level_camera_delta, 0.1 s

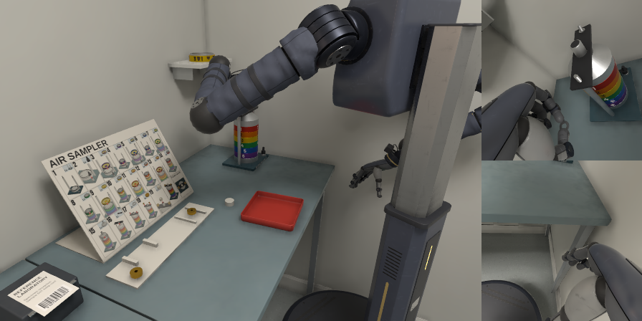R 477 585 1066, -25 93 -28, -59 8 81, 96, tips 15 -12 123, 21 106 124, 4 106 125, -13 107 122, -28 104 102. L -62 322 1184, 0 100 0, 5 0 -100, 3, tips 18 -33 107, 19 -58 108, 7 -44 67, -10 -41 60, -22 -40 54. Camera 572, 0 40 92, 100 1 0

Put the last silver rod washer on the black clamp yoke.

R500500500t500500500i500500500m500500500r500500500 L528479540500498500497t500498499i500505498m500500500r500500500l501500500
